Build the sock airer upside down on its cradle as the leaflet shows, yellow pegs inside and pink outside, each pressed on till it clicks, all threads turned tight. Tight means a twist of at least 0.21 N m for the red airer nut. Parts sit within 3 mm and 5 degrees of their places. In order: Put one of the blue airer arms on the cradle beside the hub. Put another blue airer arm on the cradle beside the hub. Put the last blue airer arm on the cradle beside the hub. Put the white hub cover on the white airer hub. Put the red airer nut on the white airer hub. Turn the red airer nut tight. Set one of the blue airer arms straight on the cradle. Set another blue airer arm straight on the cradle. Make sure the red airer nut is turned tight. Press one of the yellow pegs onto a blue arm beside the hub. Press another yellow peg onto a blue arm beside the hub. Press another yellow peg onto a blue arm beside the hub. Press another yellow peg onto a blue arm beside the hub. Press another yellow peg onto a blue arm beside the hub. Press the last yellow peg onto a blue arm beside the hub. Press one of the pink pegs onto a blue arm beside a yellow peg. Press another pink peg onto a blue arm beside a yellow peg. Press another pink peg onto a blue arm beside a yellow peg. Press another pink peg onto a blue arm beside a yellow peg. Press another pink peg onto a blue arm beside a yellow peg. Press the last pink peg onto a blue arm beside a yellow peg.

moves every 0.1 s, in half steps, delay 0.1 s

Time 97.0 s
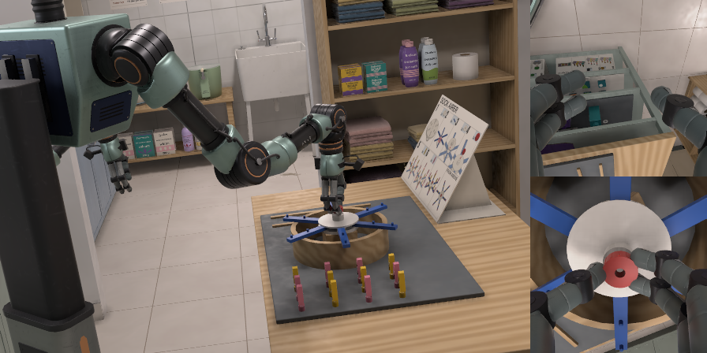C517 R532666695500600500457500410017t500482644i512518645m488515645e479614636 L384655764515597520500480598054t500536645i512465647m488465646e325625698

R500498498500500500500
hold
R500500500
hold
R498498498500500500500
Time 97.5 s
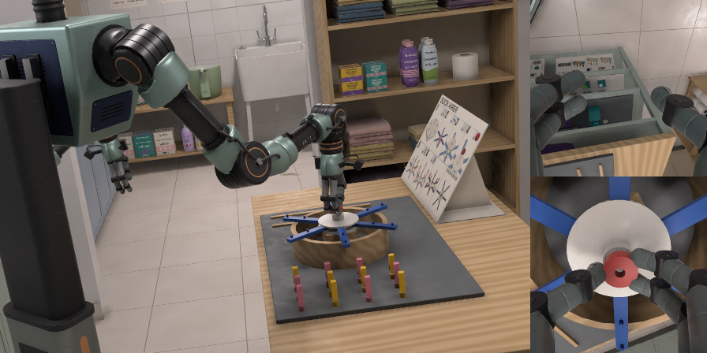C517 R532666695500600499457499410017t500482644i512518645m488515645e479614636 L385655764515597520500480598054t500536645i512465647m488465646e325625698

hold
hold
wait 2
R498498498
hold
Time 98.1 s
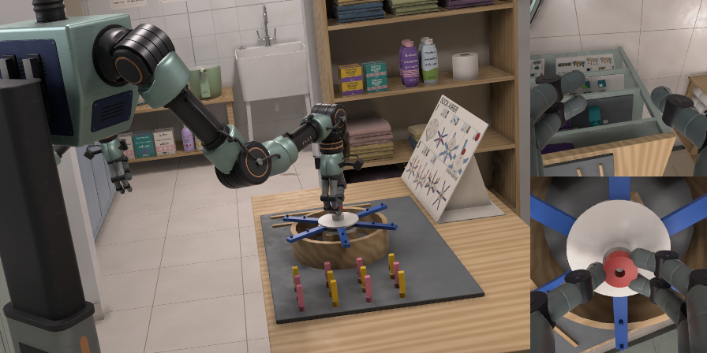C517 R531666695500600499457499410017t500482644i512517645m488515645e479614636 L385655764515597520500480598054t500536645i512465647m488465646e325625698

hold
Ri500474488
Rt500517493i500485494m500488495
R500502500502496500500t500502500i500498500m500499500
R500502500502494498500t500499500i500501500m500501500
Rt500497500i500502500m500502500
R500500500500486500500t500497500i500503500m500503500
R502498500500462500500t500495500i500505500m500508500
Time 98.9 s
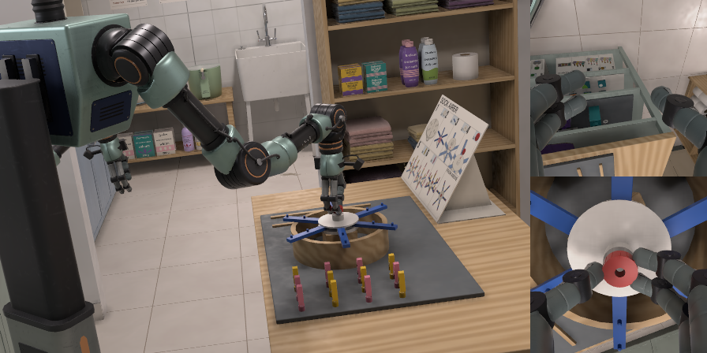C517 R531666695500600500459500409021t500480644i512520646m488517645e479614635 L384655764515597520500480598054t500536645i512465647m488465646e325625698

R500496500500432500500t500494501i500506501m500510501
R498496498500404500500m500510501
R496494497500386500500
R496494497500380500500m500501500
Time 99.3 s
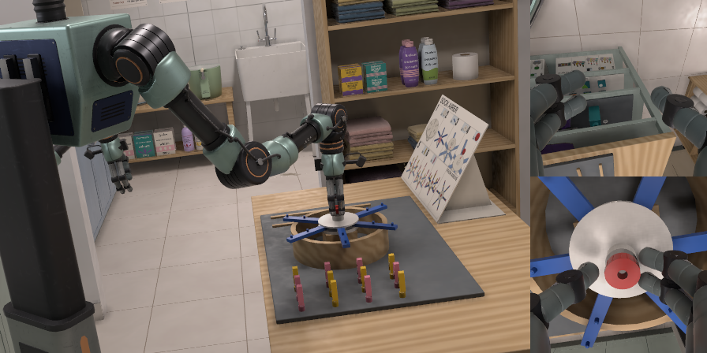C517 R532666695500600500501500400034t500474645i512525646m488526646e479614635 L385655765515597520500480598054t500536645i512465647m488465646e325625698

R496494497500376500500m500499500
R498498498500376500500
R498498498500378500500
R499498496500378500500
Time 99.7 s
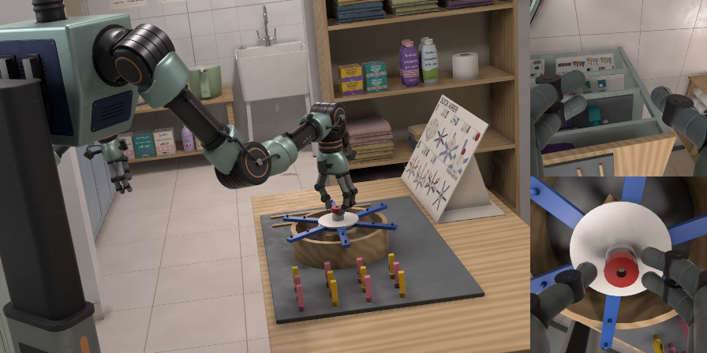C517 R531665695500600500577500436036t500473645i512526647m488527646e479614635 L385655764515597520500480598054t500536645i512465647m488465646e325625698

R499498496500378500500
R499498496500376500500
R499498496500378500500
R499498496500374500500
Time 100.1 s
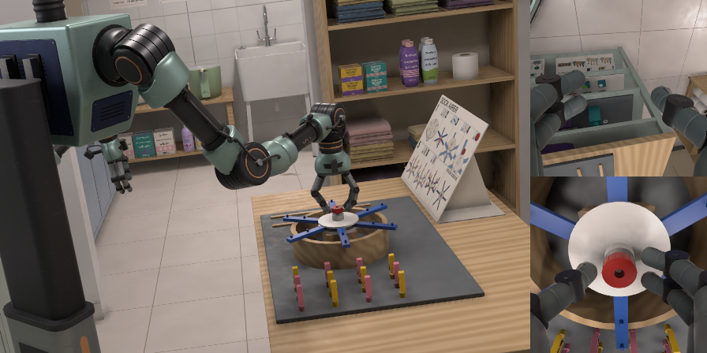C517 R531665695500600500599500515036t500473645i512526647m488527646e479614635 L385655764515597520500480598054t500536645i512465647m488465646e325625698

R500498498500376500500
R500498498500376500500
R500498498500376500500
R500498498500376500500
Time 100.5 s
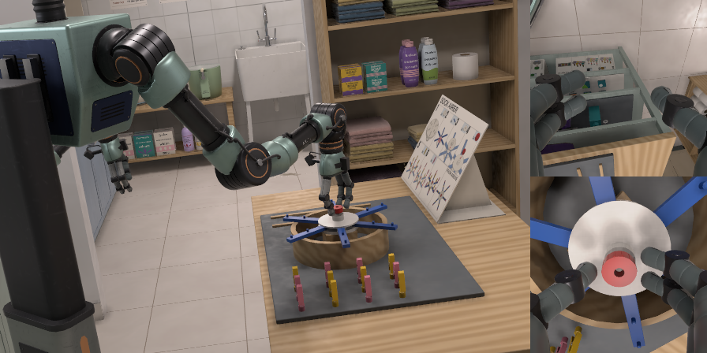C517 R532665694500600500552500586036t500473645i512526647m488527646e479614634 L385655764515597520500480598054t500536645i512465647m488465646e325625698

R500496498500378500500
R500496498500378500500
R500498500500378500500
R500498500500376500500
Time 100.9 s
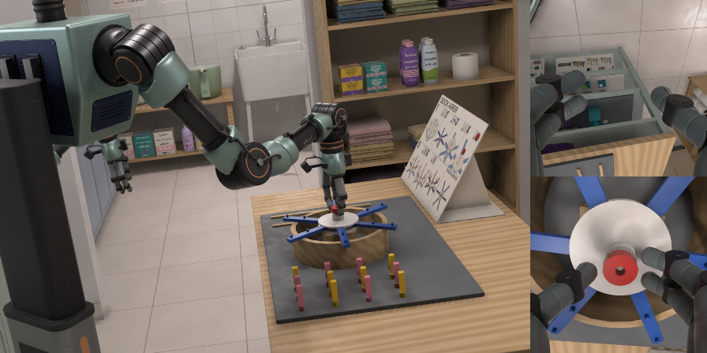C517 R532665694500600500468500595036t500473645i512526647m488527646e480614634 L385655764515597520500480598054t500536645i512465647m488465646e325625698

R500498500500376500500
R498498500500378500500
R498498500500378500500
R498498500500378500500
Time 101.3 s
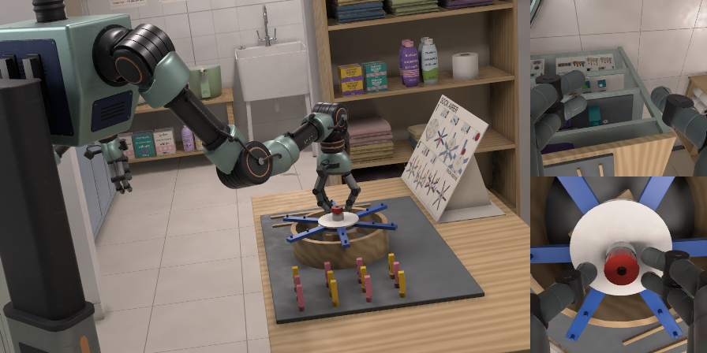C517 R532665695500600500407500537036t500473645i512526647m488527646e480614635 L385655764515597520500480598054t500536645i512465647m488465646e325625698

R498498500500384500500
R498498502500398500500
R498498500500424498500
R498498500500460498500
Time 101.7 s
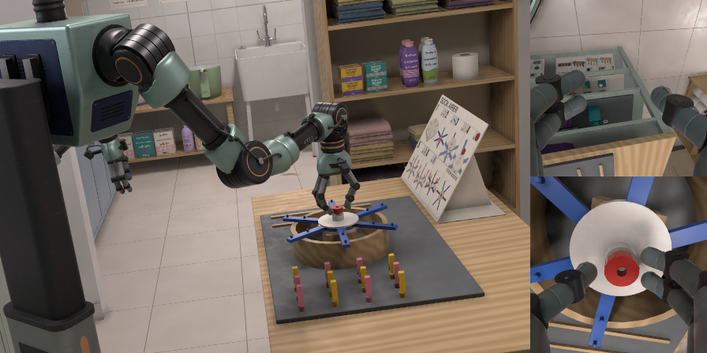C517 R532665695500600500406500467036t500473645i512526647m488527646e480614635 L385655764515597520500480598054t500536645i512465647m488465646e325625698

R498498498500488500500
hold
hold
R498498500500502500500t500507500i500492500m500493500
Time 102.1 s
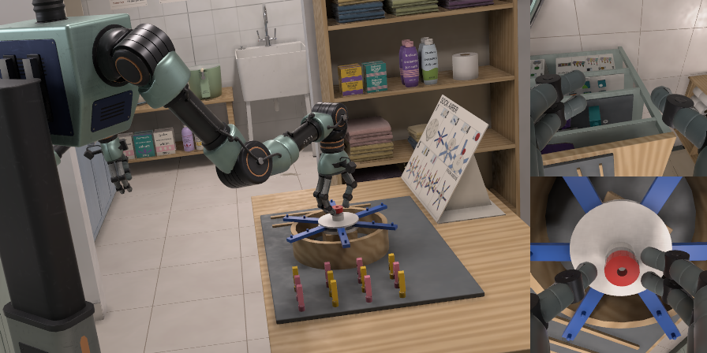C517 R532665695500600500418500443036t500473645i512526647m488527646e480614635 L385655764515597520500480598054t500536645i512465647m488465646e325625698

R498498500500504500500t500511500i500488500m500488500
R498500500t500511500m500488500
R498500498500508498500t500503499i500497499m500498499
R500502498500528498500t500510495i500491496m500493497
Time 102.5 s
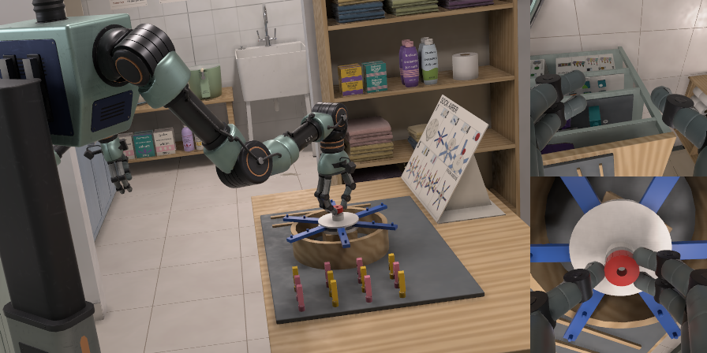C517 R532665695500600500417499445021t500481645i512519647m488519647e480614636 L385655764515597520500480598054t500536645i512465647m488465646e325625698

R500506498500554500500t500521489i500482492m500485493
R500504498502586500500t500526486i500478490m500480491
R498504498502608500500t500526486i500478490m500480491
R498502498500618500500t500528485i500475490m500478491
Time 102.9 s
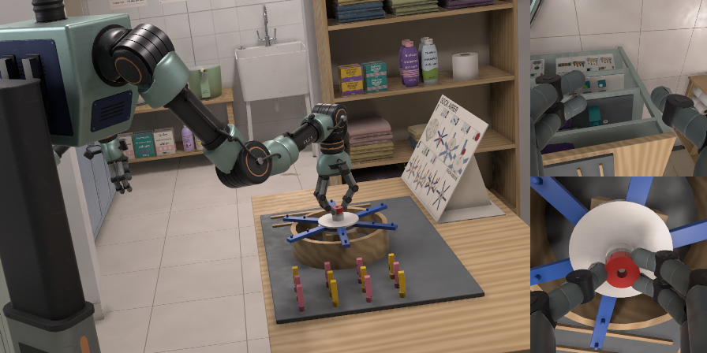C517 R532666695500600500403500477017t500483644i512518646m488517645e480614635 L384655764515597520500480598054t500536645i512465647m488465646e325625698

R498502498500624500500i500476490
R496502497500626500500
R496502497500622500500
R496502499500626500500
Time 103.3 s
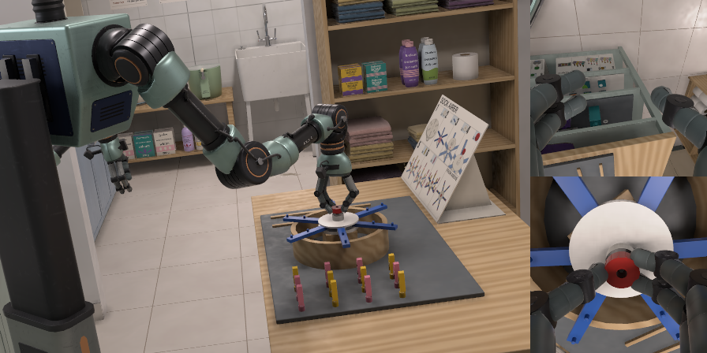C517 R532666694500600500412500548016t500484644i512517646m488517645e480614635 L384655764515597520500480598054t500536645i512465647m488465646e325625698

R496502499500624500500
R496502499500626500500
R496502501500622500500
R496502501500622500500
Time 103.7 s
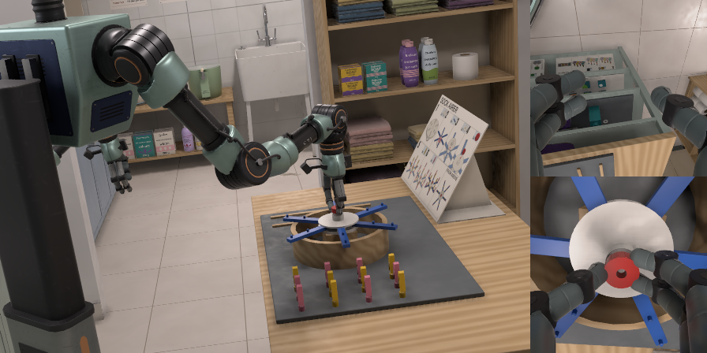C517 R532666694500600500492500600016t500483644i512517646m488516645e479614635 L384655764515597520500480598054t500536645i512465647m488465646e325625698

R496502501500622500500
R498502502500624500500
R497502504500622500500
R497502504500622500500
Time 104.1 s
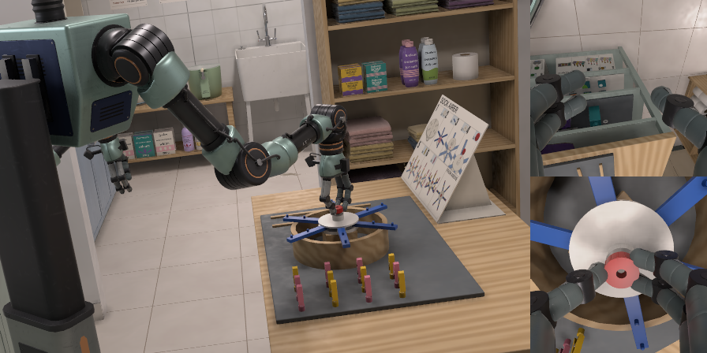C517 R531666694500600500571500571016t500483644i512517645m488516645e479614635 L384655764515597520500480598054t500536645i512465647m488465646e325625698

R497502504500626500500
R499502504500622500500
R499502504500624500500
R500502502500622500500
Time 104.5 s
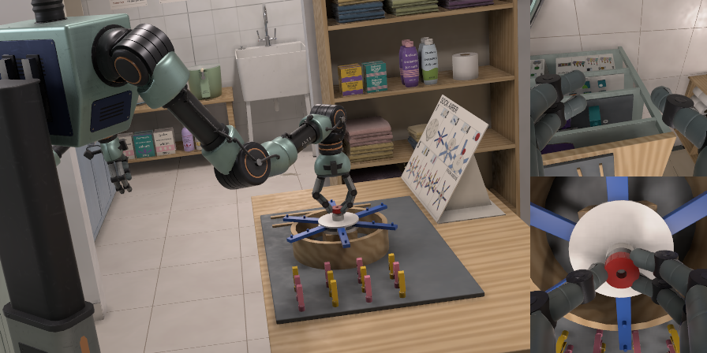C517 R531666695500600500600500492016t500483644i512517645m488516645e479614635 L384655764515597520500480598054t500536645i512465647m488465646e325625698

R502502502500624500500
R502502502500626500500
R502502502500624498500
R502502500500622498500
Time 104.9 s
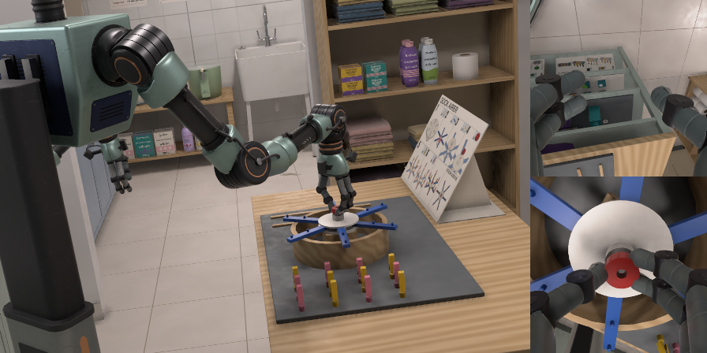C517 R531666695500600500558500419016t500484644i512517646m488517645e479614636 L384655764515597520500480598054t500536645i512465647m488465646e325625698

R502502500502620500500
R502502500502610500500
R502502498500590500500
R500502498500556500500
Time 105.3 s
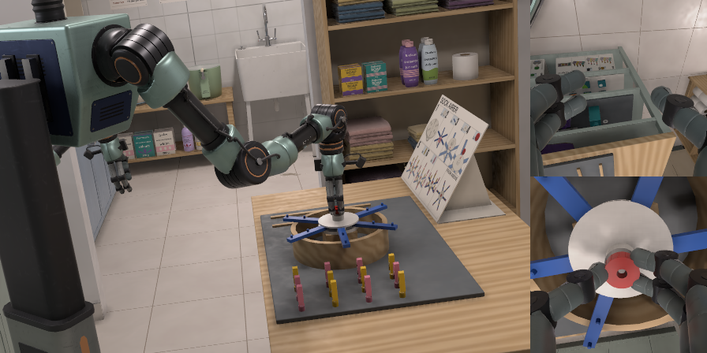C517 R532666695500600500481500402016t500484643i512517646m488517645e479614636 L384655764515597520500480598054t500536645i512465647m488465646e325625698

hold
hold
hold
R500498498
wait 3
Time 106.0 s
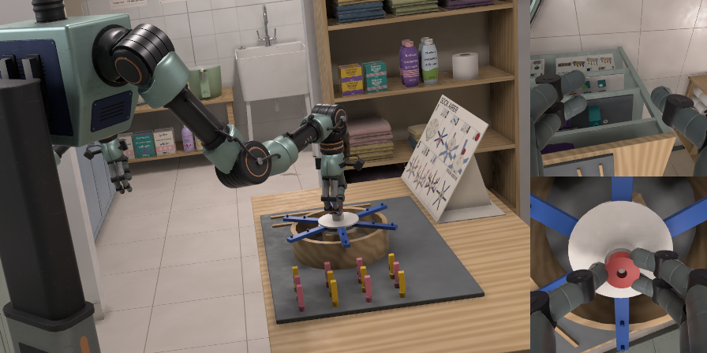C517 R532666695500600500457500410016t500484643i512517646m488517645e479614636 L385655764515597520500480598054t500536645i512465647m488465646e325625698

R498498498
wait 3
R498500498500498500500t500520491i500483494m500484494
R500502500t500506498i500495499m500495499
R500500500502496500500t500499500i500501500m500501500
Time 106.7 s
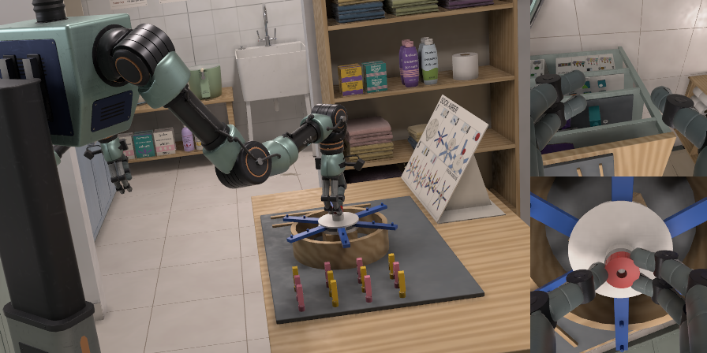C517 R532666695500600500458500409017t500483644i512518646m488517645e479614636 L385655764515597520500480598054t500536645i512465647m488465646e325625698

R500500500502492500500t500498500i500502500m500502500
R498500498500472500500t500497500i500503500m500503500
R498498500500446500500t500496500i500504500m500504500
R498496500500414500500t500493501i500506500m500507501
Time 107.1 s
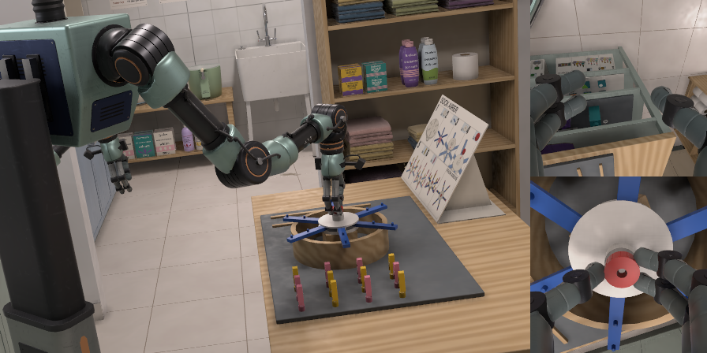C517 R532666695500600500470500404023t500480644i512521646m488520646e479614636 L385655764515597520500480598054t500536645i512465647m488465646e325625698

R498496498500390500500m500507501
R496494497500380500500t500495501
R496496497502380500500m500502500
R496496497502378500500
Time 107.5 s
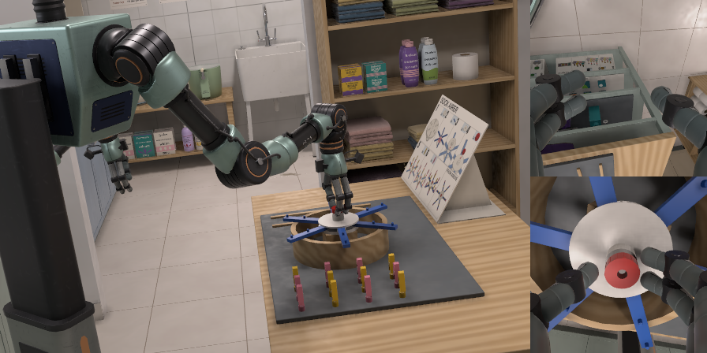C517 R532666695500600500545500411035t500474645i512526646m488527647e479614636 L385655764515597520500480598054t500536645i512465647m488465646e325625698

R497498496500378500500
R497498496500376500500
R499498496500378500500
R499498496500378500500
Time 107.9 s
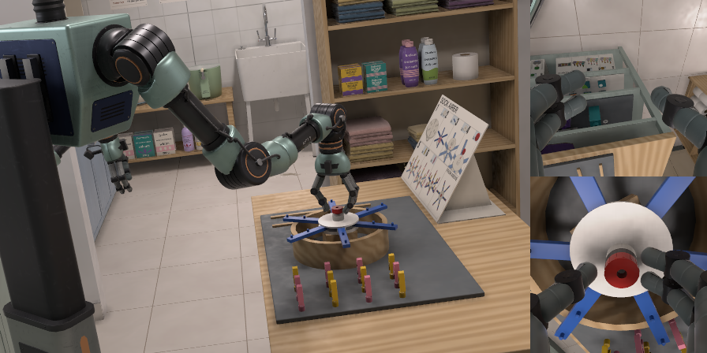C517 R531666695500600500597500476036t500473645i512526646m488527646e479614635 L385655764515597520500480598054t500536645i512465647m488465646e325625698

R499498496500378500500
R498498498500378500500
R500498498500376500500
R500498498500376500500
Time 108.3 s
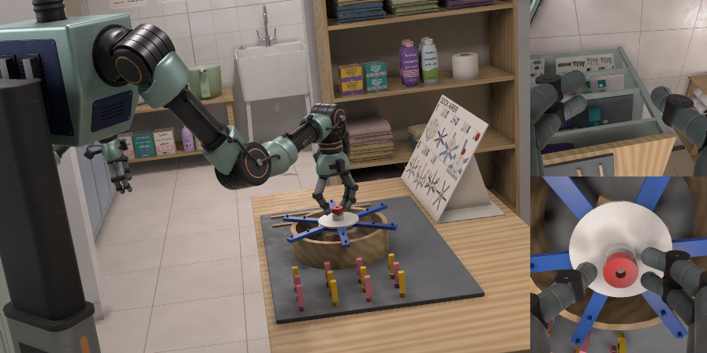C517 R531666695500600500582500558036t500473645i512526646m488527646e479614635 L385655764515597520500480598054t500536645i512465647m488465646e325625698

R501498496500376500500
R500498498500376500500
R500498498500376500500
R500498500500376500500
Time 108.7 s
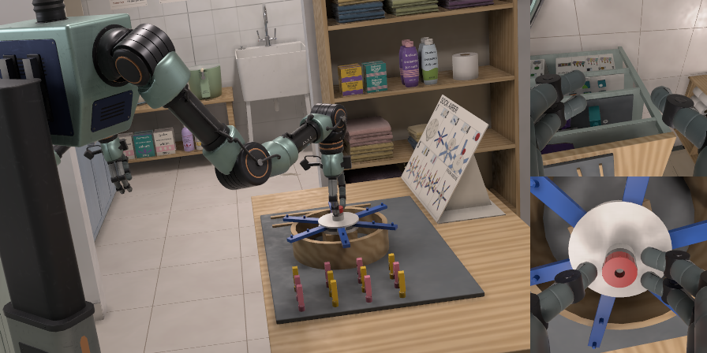C517 R532666694500600500509500600036t500473645i512526646m488527646e479614635 L385655764515597520500480598054t500536645i512465647m488465646e325625698

R500498498500376500500
R500498500500378500500
R500498500500376500500
R500496500500378500500
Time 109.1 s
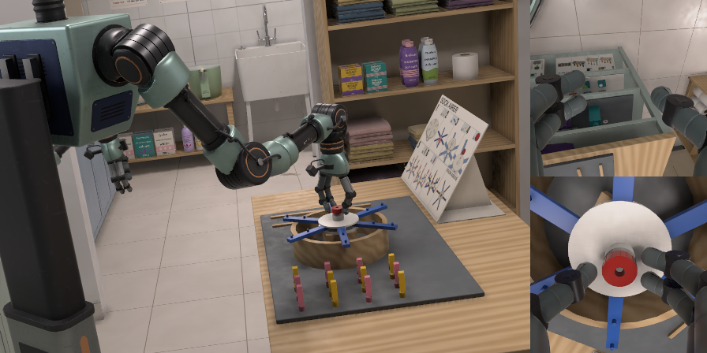C517 R532666695500600500429500571036t500473645i512526646m488527646e479614635 L385655764515597520500480598054t500536645i512465647m488465646e325625698

R500498500500378500500
R500498500500376500500
R498498500500380500500
R498496500500390500500
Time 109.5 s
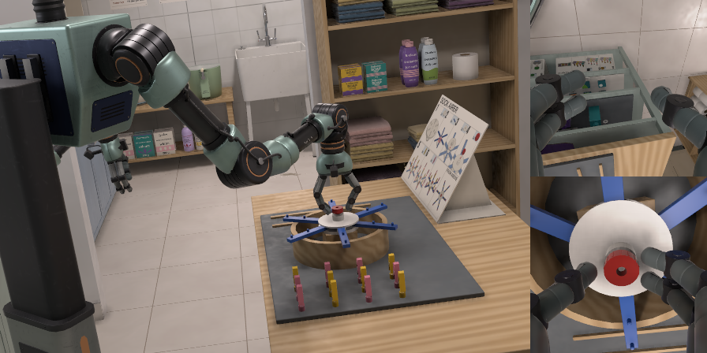C517 R532666695500600500400500492036t500473645i512526646m488527646e480614635 L385655764515597520500480598054t500536645i512465647m488465646e325625698

R496498499500412500500
R498498500500446500500
hold
hold
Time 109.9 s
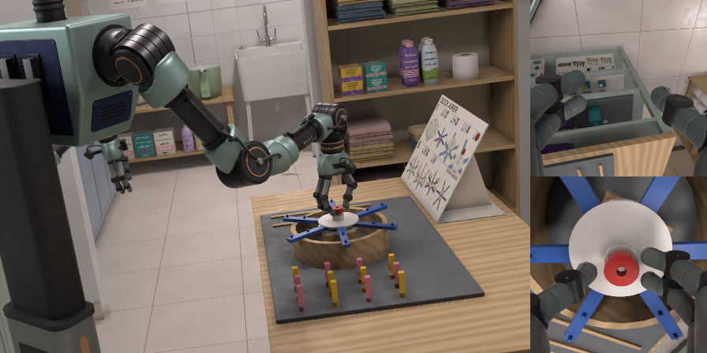C517 R532666695500600500417500444036t500473645i512526646m488527646e480614636 L385655764515597520500480598054t500536645i512465647m488465646e325625698

R498498498
hold
hold
hold
R499498496
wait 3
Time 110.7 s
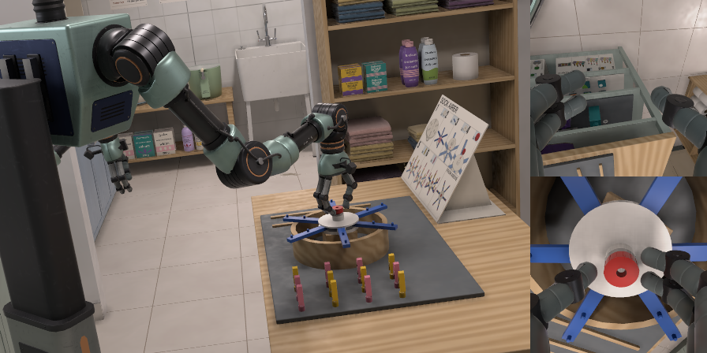C517 R532666695500600500418500443036t500473645i512526646m488527646e480614635 L385655764515597520500480598054t500536645i512465647m488465646e325625698

R498498500t500508500i500492500m500492500
R498498500500502500500t500511500i500489500m500488500
R498498500500504500500t500511500i500489500
R498500500500510500500t500507498i500494499m500494499
R498502500500528498500t500517492i500487495m500487494
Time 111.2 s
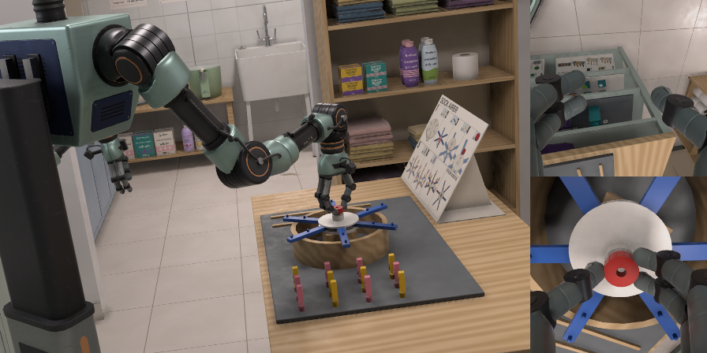C517 R532666695500600500417500444021t500481646i512519647m488519647e480614635 L385655764515597520500480598054t500536645i512465647m488465646e325625698

R500504498500554500500t500528484i500479490m500478489
R500504498502584500500t500524487i500482492m500480491
R498504498500608500500t500528486i500478491m500477491
R498504498500620500500t500529485i500476490m500476490
